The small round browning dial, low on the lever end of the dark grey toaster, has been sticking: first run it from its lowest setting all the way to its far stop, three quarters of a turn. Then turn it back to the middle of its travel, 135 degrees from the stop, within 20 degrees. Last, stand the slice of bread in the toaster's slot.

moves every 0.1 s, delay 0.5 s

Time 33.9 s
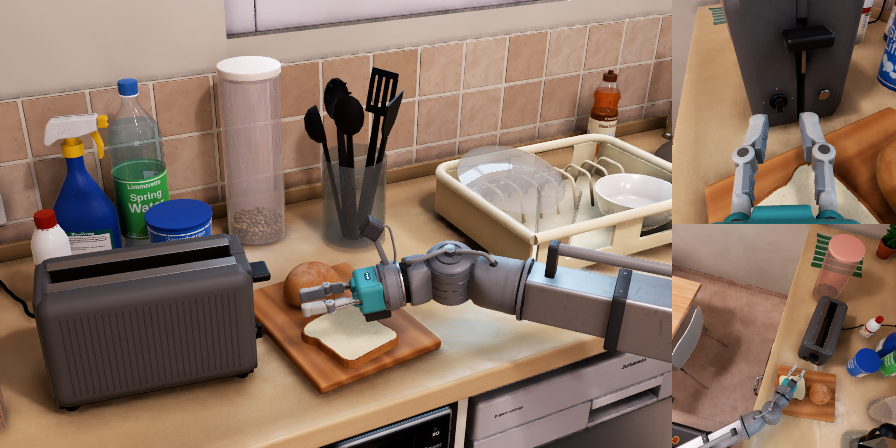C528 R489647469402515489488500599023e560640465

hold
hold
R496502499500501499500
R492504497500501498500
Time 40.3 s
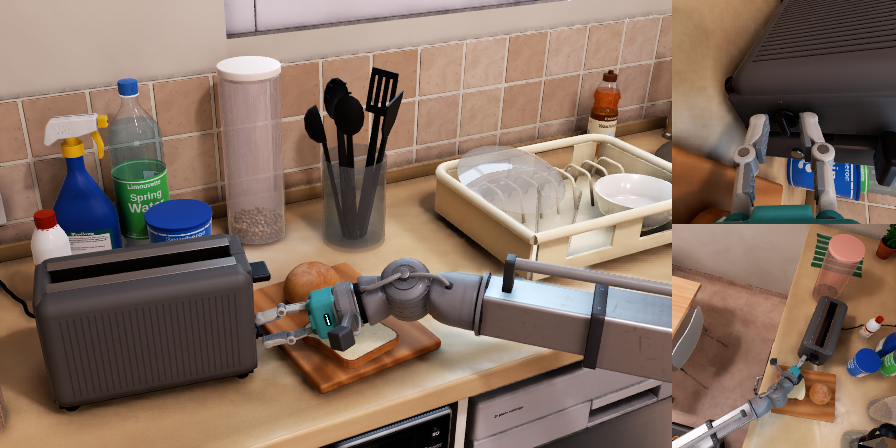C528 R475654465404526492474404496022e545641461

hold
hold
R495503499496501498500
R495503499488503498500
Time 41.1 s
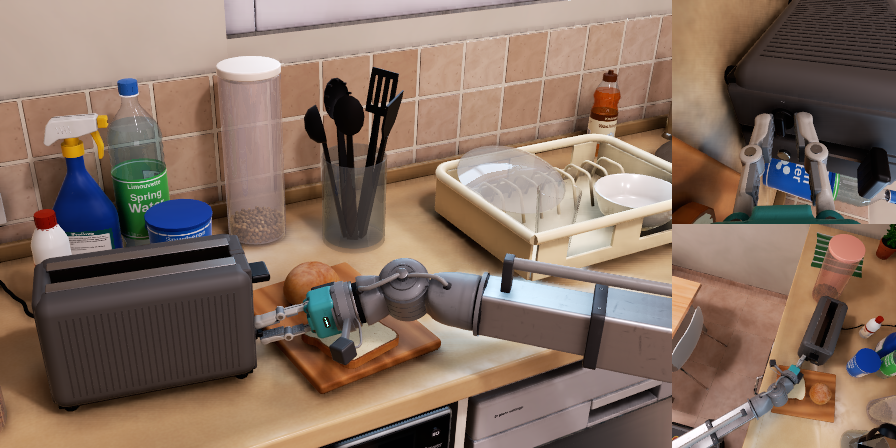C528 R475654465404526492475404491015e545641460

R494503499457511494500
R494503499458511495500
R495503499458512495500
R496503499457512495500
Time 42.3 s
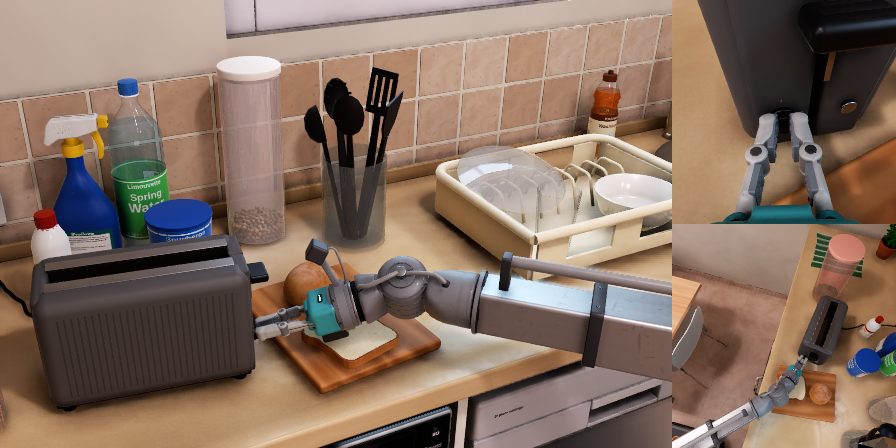C528 R474654465404526492497520598009e544641461

R496502498458512495500
R496502498457512496500
R497501499461511496500
R497501500468509496500
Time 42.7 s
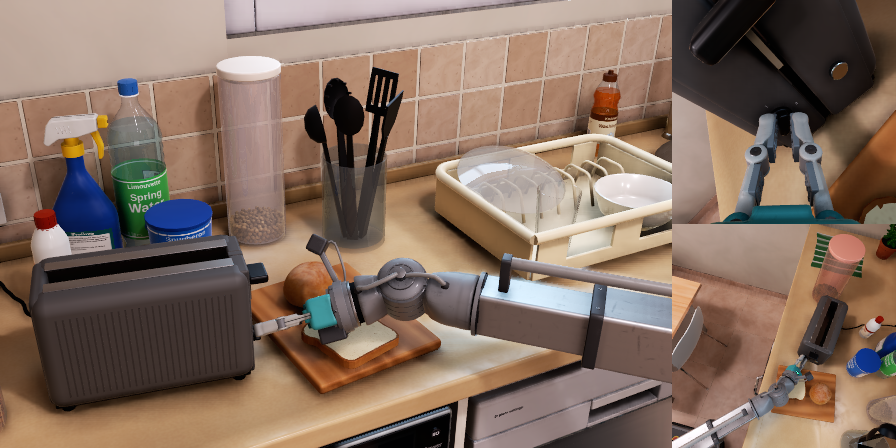C528 R474654465404527491514573567009e544641461

R497501500478506497500
hold
hold
R497501500507499501500
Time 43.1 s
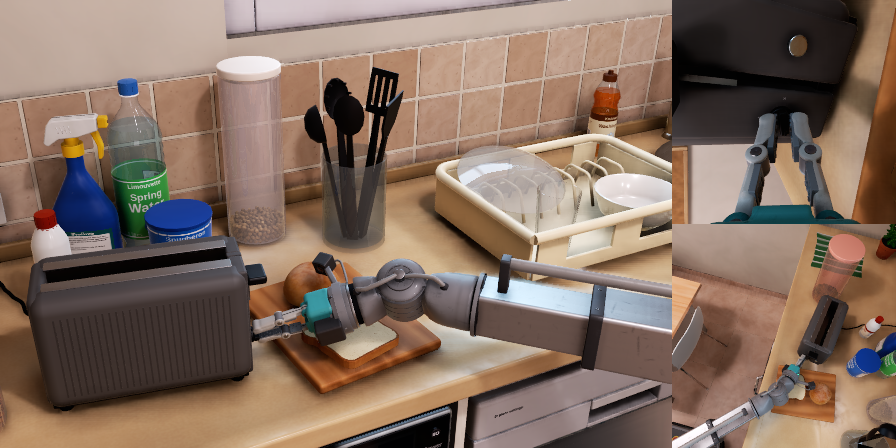C528 R474654465404527491525595519008e544641461

R497501500516496501500
R497501499526492502500
R497501499535490503500
R497501499539489503500
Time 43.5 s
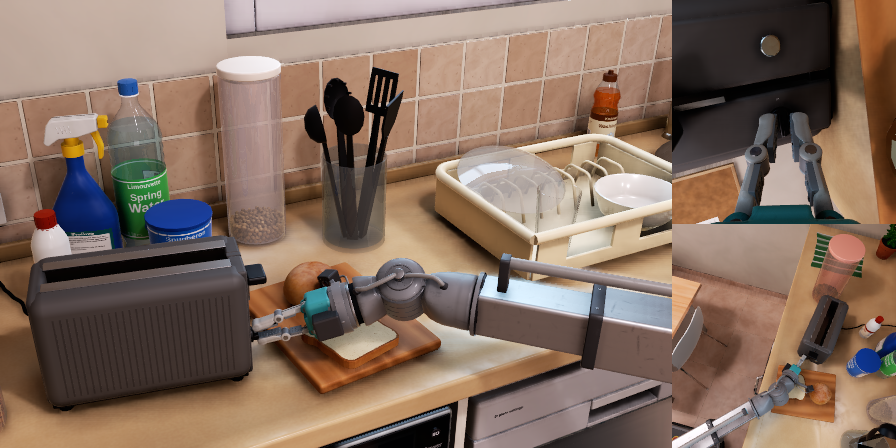C528 R474654465404527491527596500009e544641461

R497502500540489503500
R497502500540488503500
R497502500540488503500
R496502500540489503500
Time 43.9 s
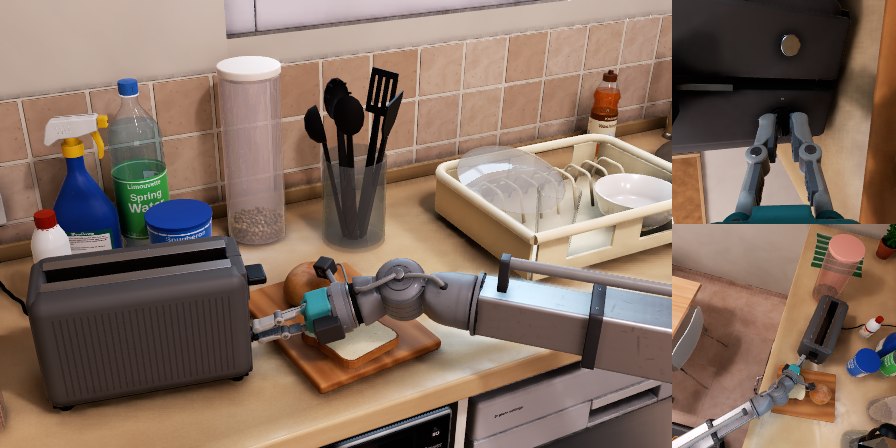C528 R474654465404527492521587545008e544641461

R496502500540489503500
R496503500539489503500
R496503500540489503500
R496502501540489503500
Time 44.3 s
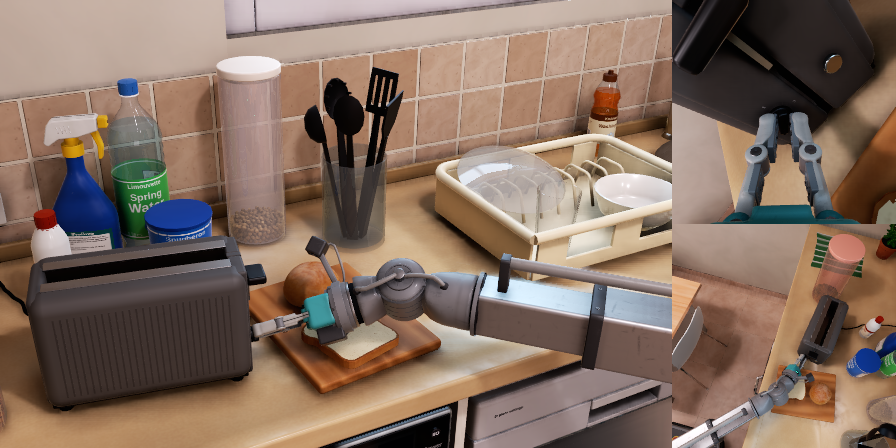C528 R474654464404527491505546589008e544641461

R496502501540489503500
R496502501539489503500
R496502501538489503500
R496502501532491502500
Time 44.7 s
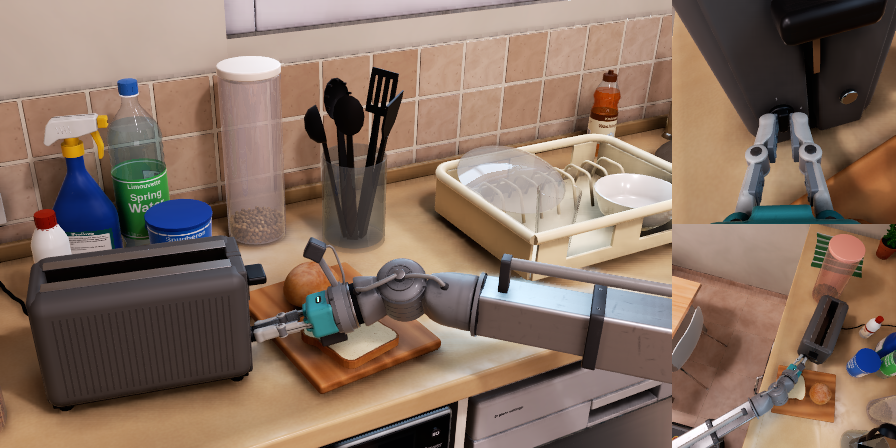C528 R474654464404527492490496599008e544641460

R496502501523494502515
R497501501512497501500
R498501501
hold
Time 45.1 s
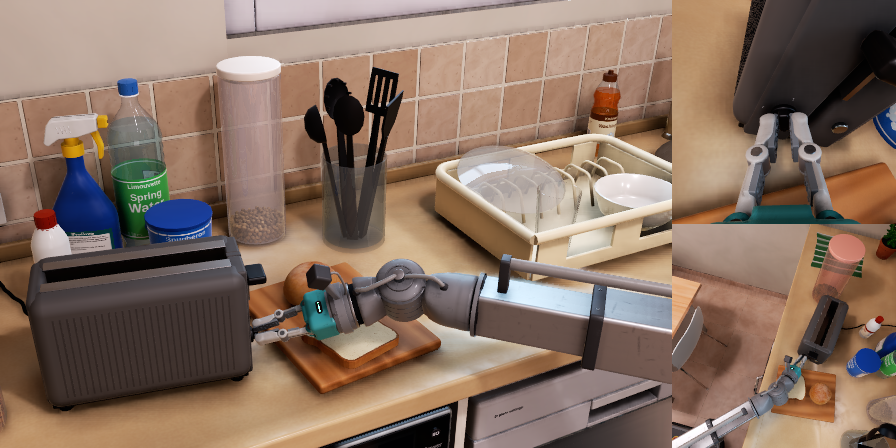C528 R474654464404527491475437573008e544641460

hold
hold
hold
hold
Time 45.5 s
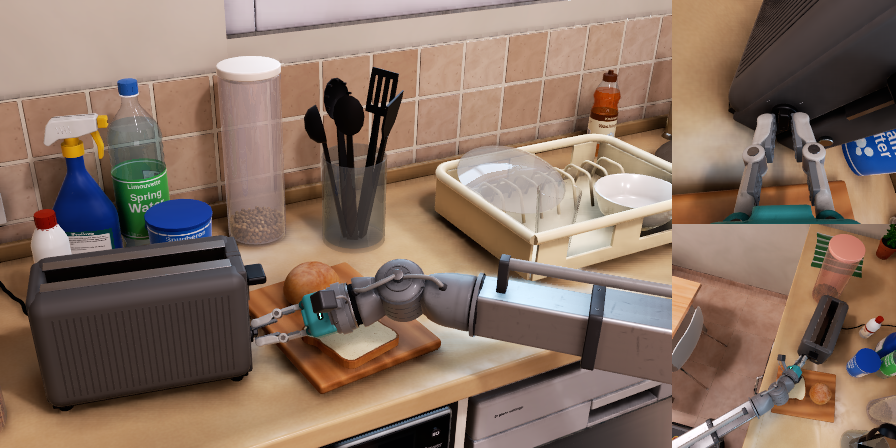C528 R473655464404527491473426561018e544641460

hold
R506497501500500502500
R511494502500500504512
R516489502499500507500
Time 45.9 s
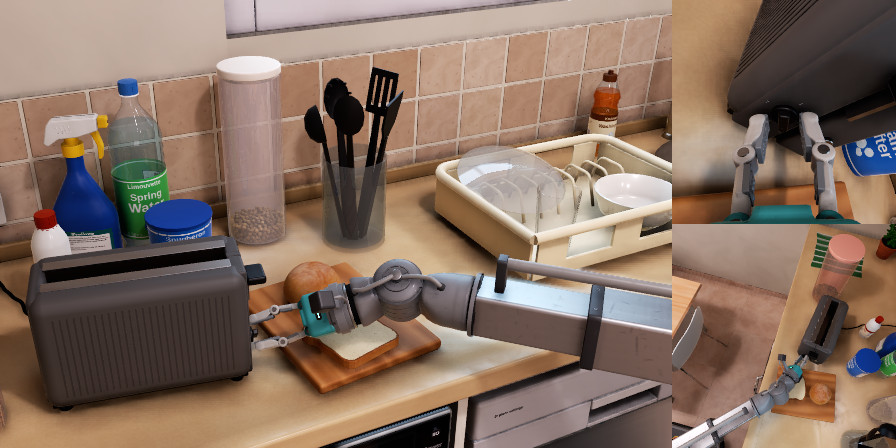C528 R473655464404527491473426562023e543641461

R517483501496502510500
R518478502492507513500
R519475505489512514500
R518478507485517513500
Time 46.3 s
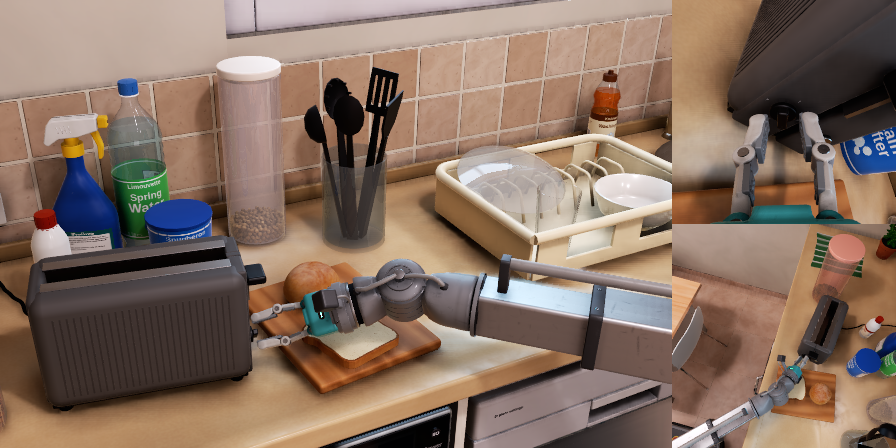C528 R476653465403524491476425562024e546641461

R517485509482521510500
R516493509480522507500
R515500508480522505500
R516505506480522503500
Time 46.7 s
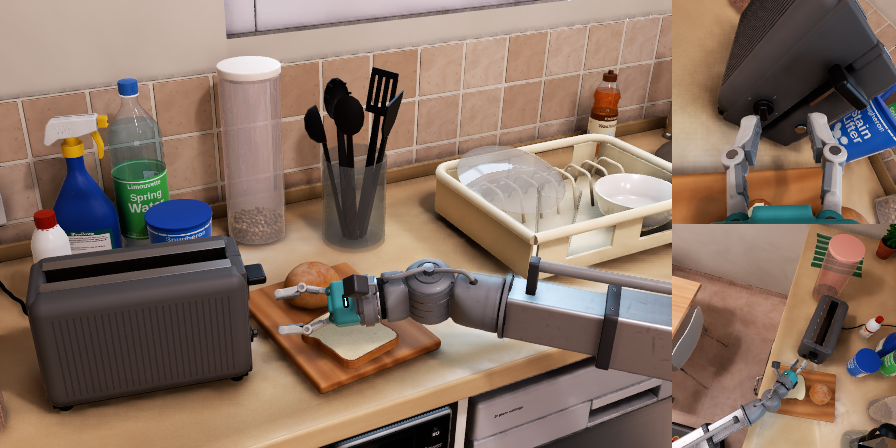C528 R484644466400505502498431573035e555641458

R518509504479522503500
R520512502478523503500
R522514500479523503500
R522515498482522503500
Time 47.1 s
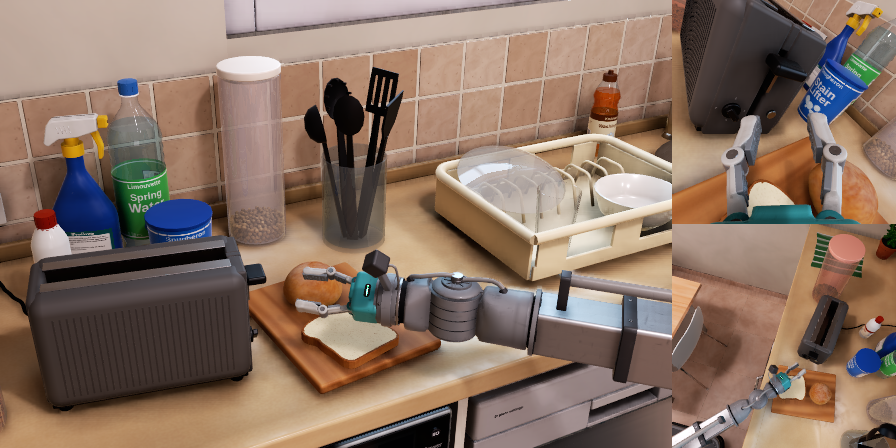C528 R491642470406501534530456585035e561641448

R521513497485520503500
R517511496488516502500
R513508496491511502500
R509505498495507501500
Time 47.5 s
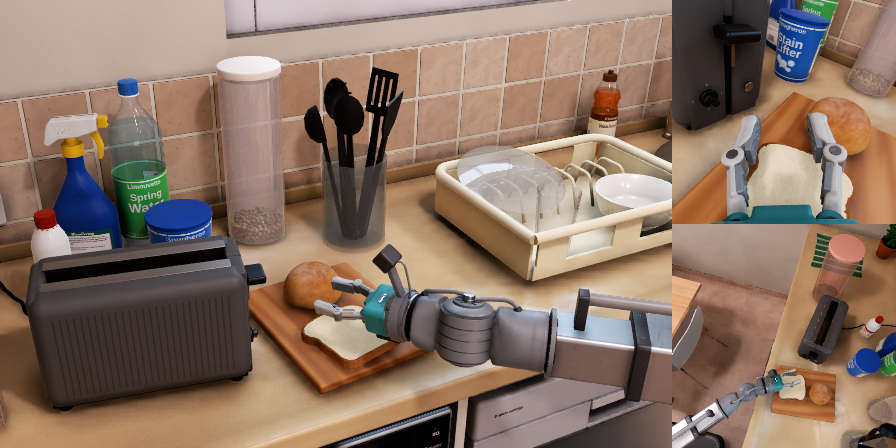C528 R500647471422512562560485579035e563641437

hold
hold
R499500500500500500500
hold
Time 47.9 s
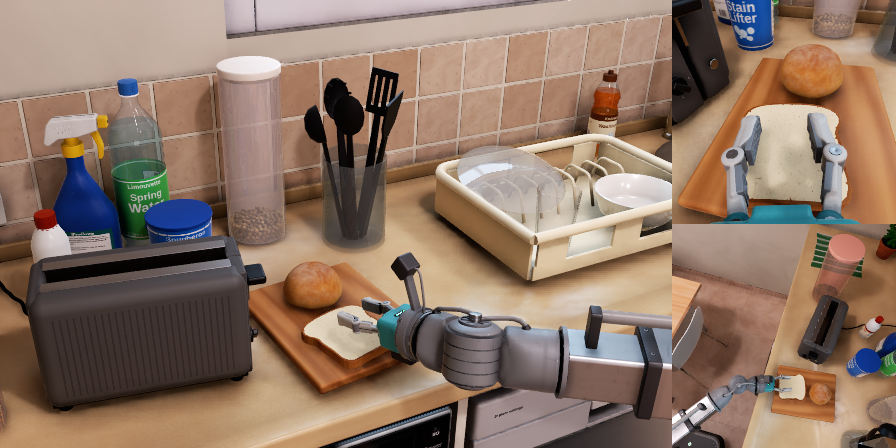C528 R507651469435520574575499566035e563641429

R499501501
R497502503499500499500
R495504506498500498500
R493507508497500497500
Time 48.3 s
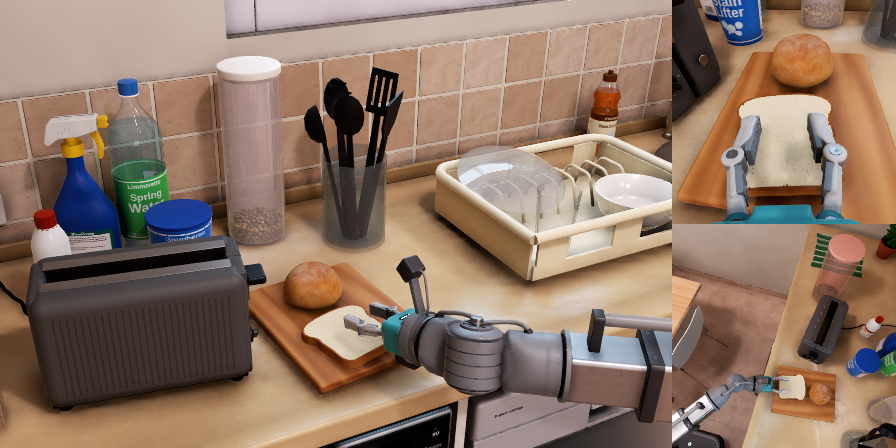C528 R508651469437521575577500564035e563641429

R492509509496499497500
R492510509495499496500
R493511507495499496500
R495511505495499496500
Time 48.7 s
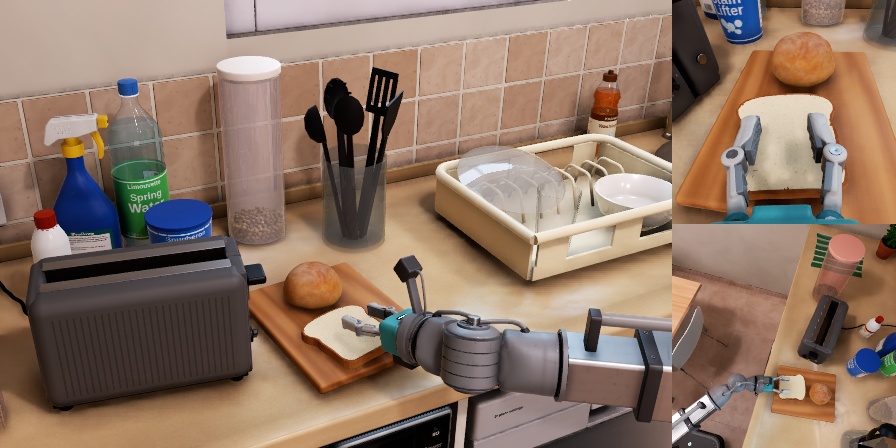C528 R506653471438524575577500564035e562641430

R497509503496500496500
R499507502497500497500
R500505500498500498500
R503502497499501499500
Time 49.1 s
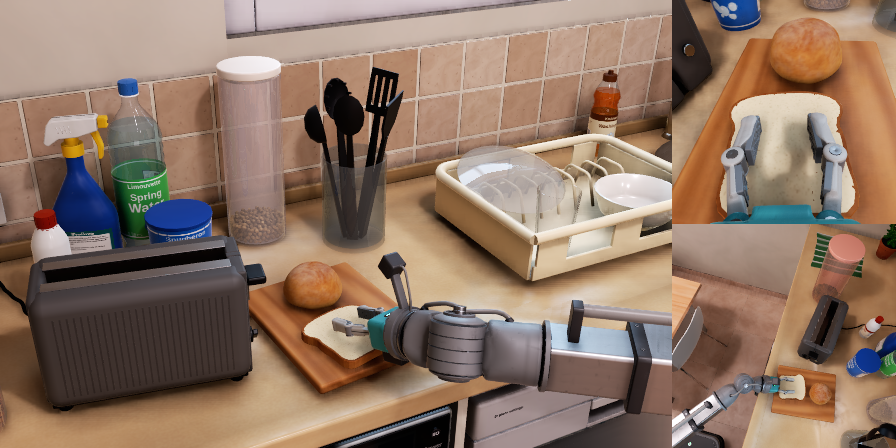C528 R503657474438533572576500565035e558641434

R504501493500502500500
R506500489500503500500
R507500487500504500500
R508500487500504500500
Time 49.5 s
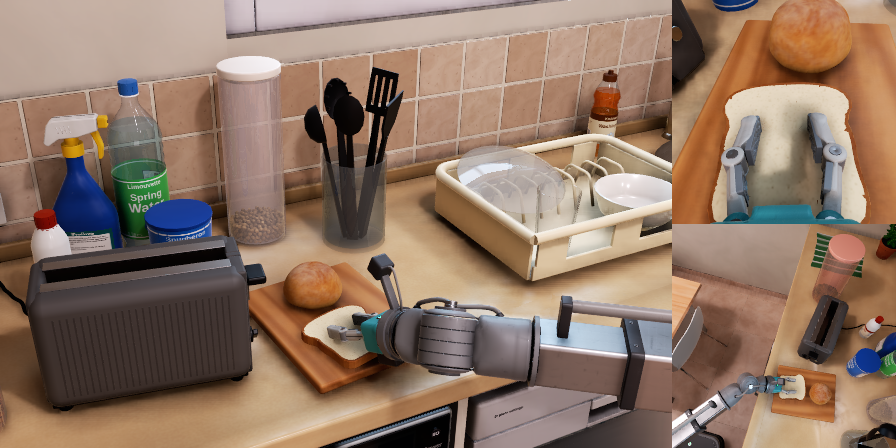C528 R502660475440538570576500565035e556641436

R507500489500503500500
R505500491500502500500
R503501494500502500500
hold
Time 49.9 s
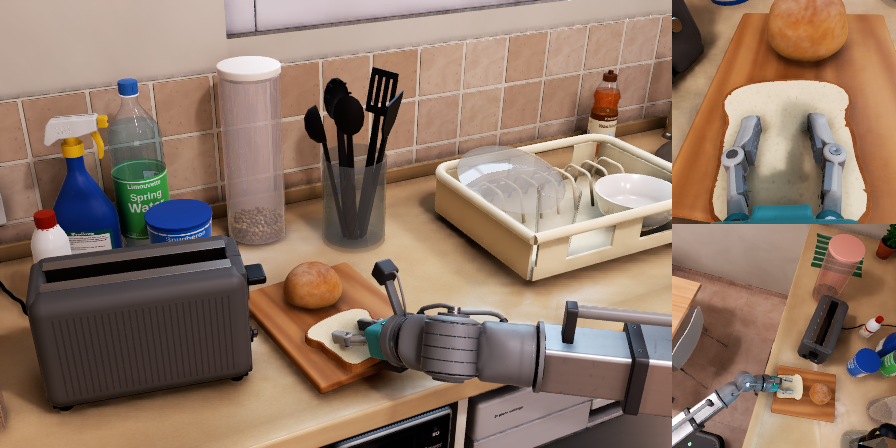C528 R505660470443538573579500561035e557641431

R500500500
hold
hold
R501497499499501505500
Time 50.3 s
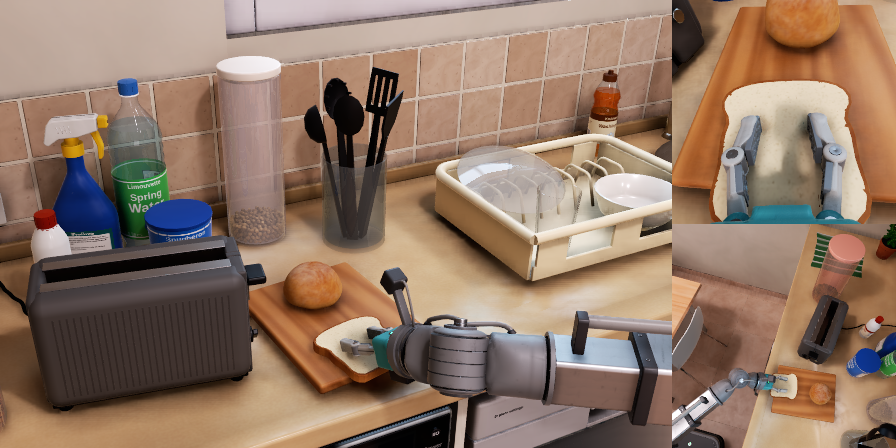C528 R507660466446538575581500559035e558641427

R502493497498503510500
R505491494496506515500
R507491492492508521493
R508490489488509527500
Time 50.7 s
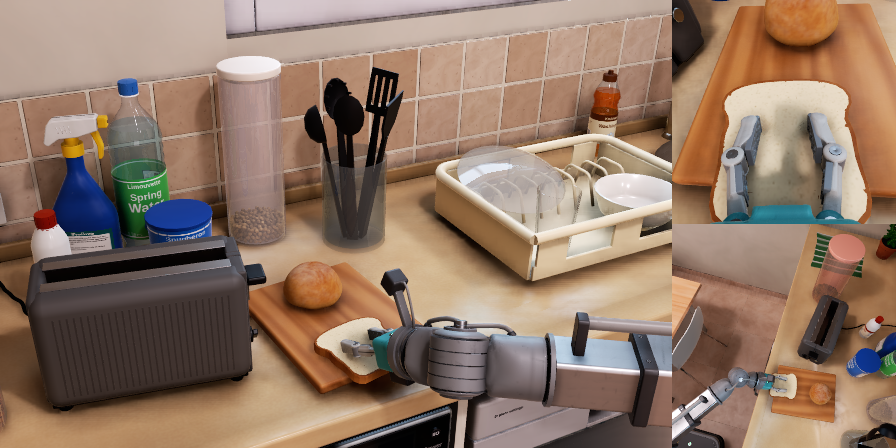C528 R507660466446538575581500559035e558641427

R509490487485510531500
R510490486483510533500
R511490487483509534500
R511490486483509534500
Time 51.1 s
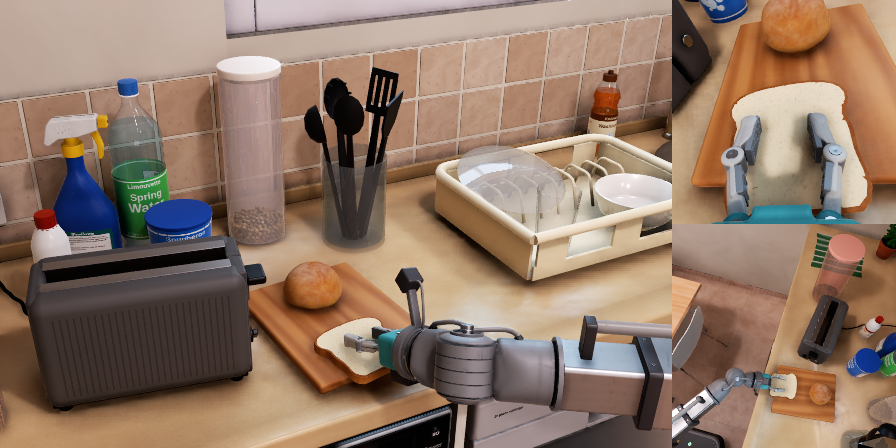C528 R509657464444531577583522551035e561641424

R511491486482508534500
R510492487482507533500
R510492487482506532500
R508493489485505527500
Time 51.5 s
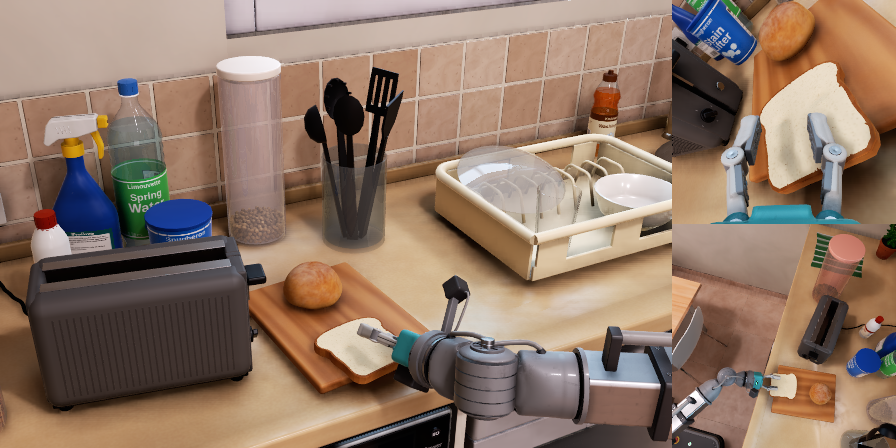C528 R514652457442521579562575525029e566641418

R506495493489503520500
R503497496494501511500
hold
hold
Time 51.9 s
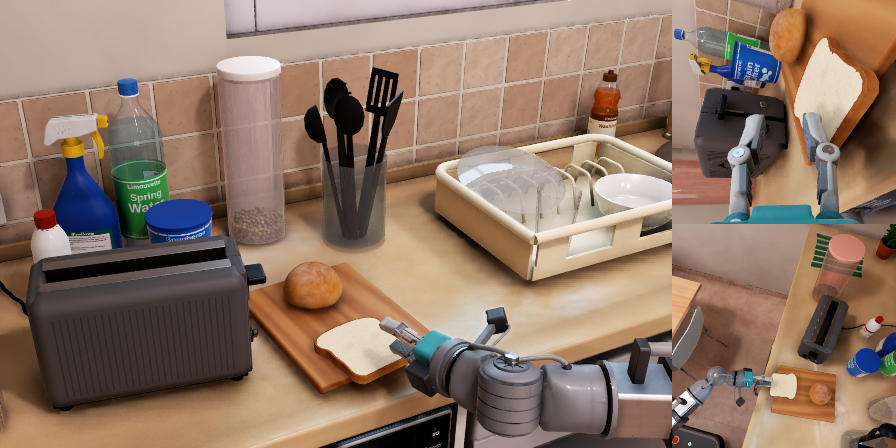C528 R518648452442514580520598497028e571641413

hold
R500502500
R500509500e499509500
R500517500e499517500
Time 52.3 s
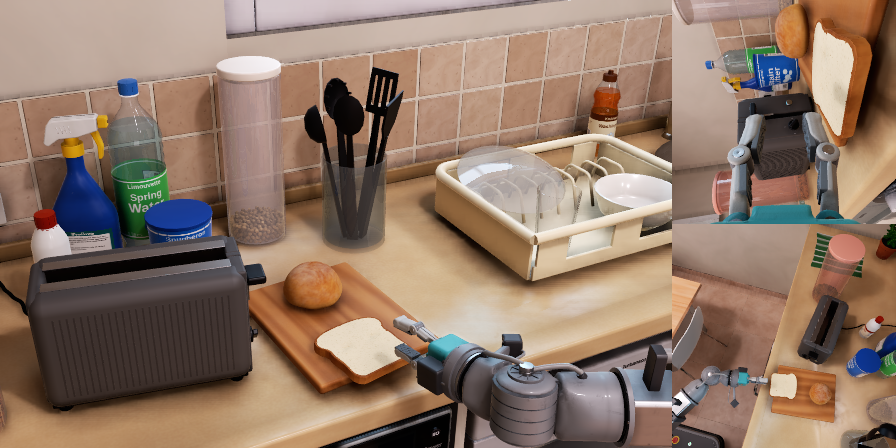C528 R520647450441512580506599490028e573641411

R500524500e499521500
R500527500e499522500
R500525500e499522500
R500521500e499522500
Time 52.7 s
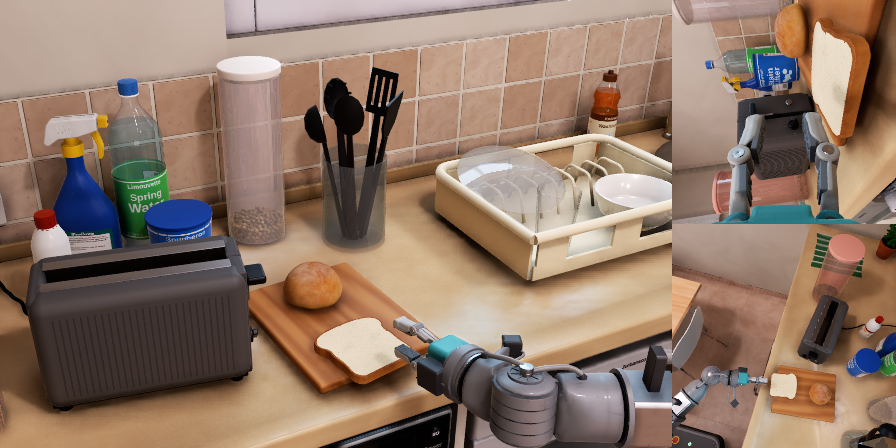C528 R520650450441512580507599490028e573643411

R500513500e499516500
hold
hold
hold
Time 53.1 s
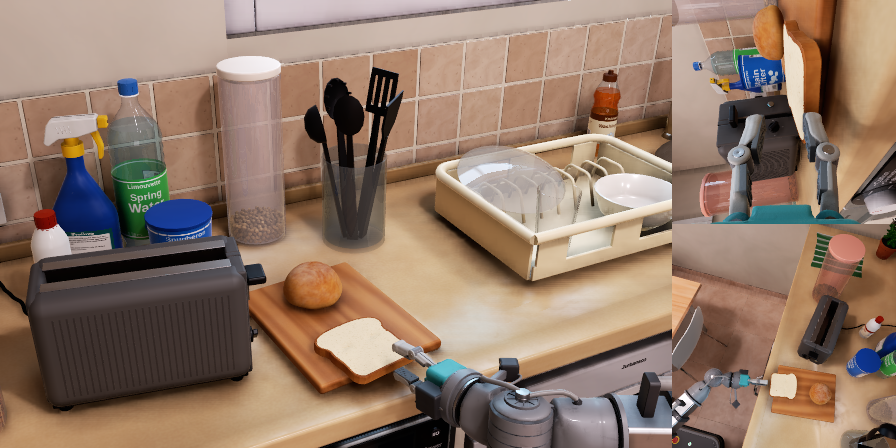C528 R520659450441513580507599489028e573653411

hold
R498500503
R496501506500501499500
R494501509
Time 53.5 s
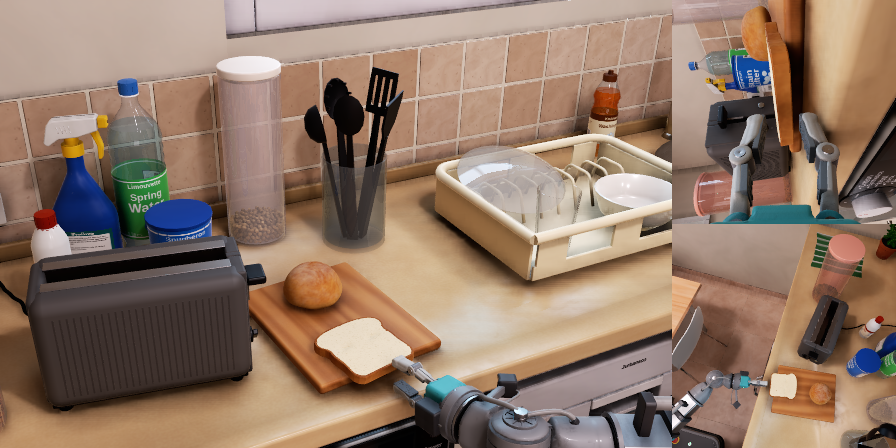C528 R520662450441512580507599490027e573656411

R492500511
R490500513
R489500514
R491500512
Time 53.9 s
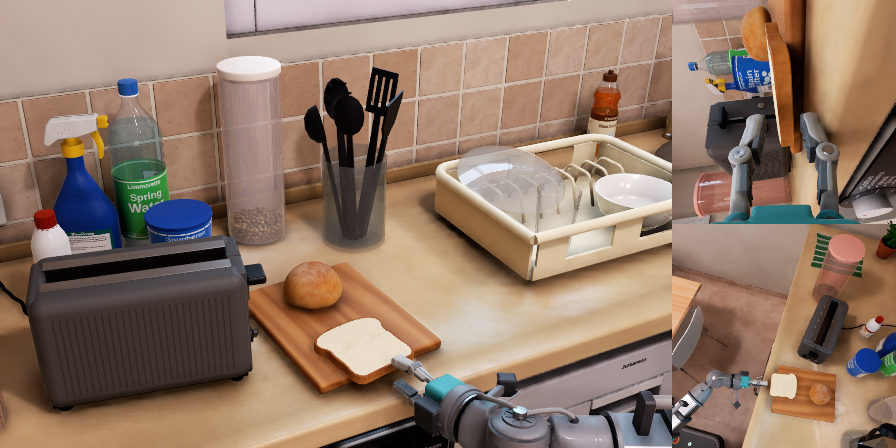C528 R519662451442512580507599490026e572656411

R492500510500500501485
hold
hold
hold
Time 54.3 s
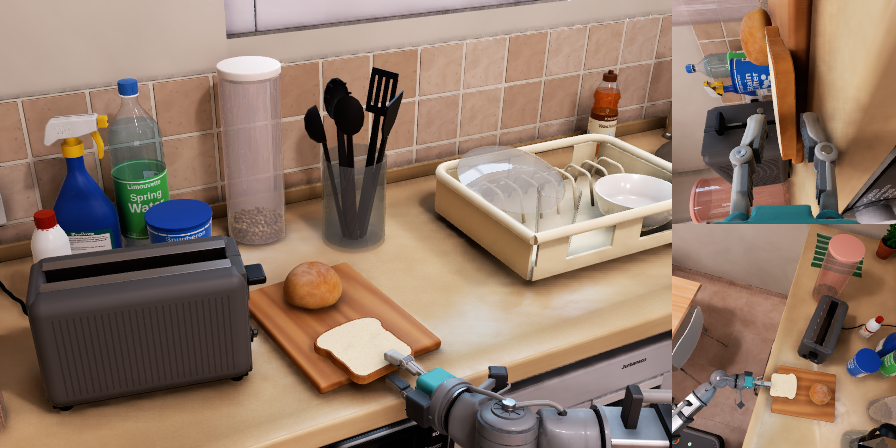C528 R517662455442513580508599490026e569656414

R500498500501500500500
R500499500501500500497
hold
R500500500500500500500
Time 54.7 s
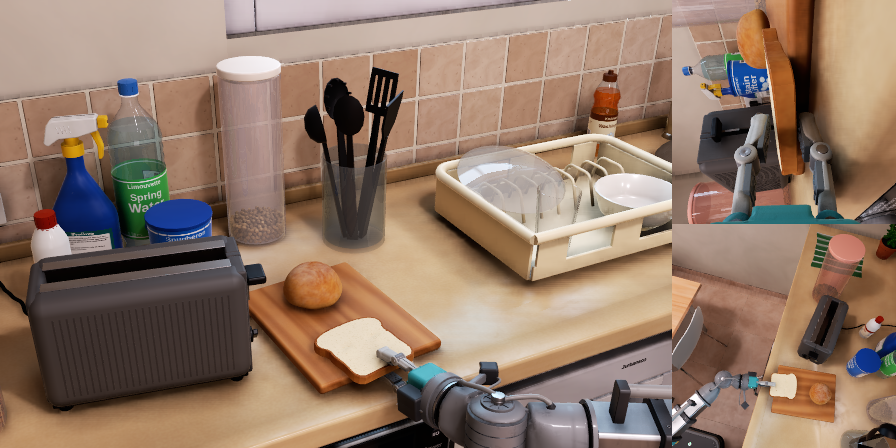C528 R514663457442513580507599490012e568657416

hold
hold
R501499500
R501495500e501495500
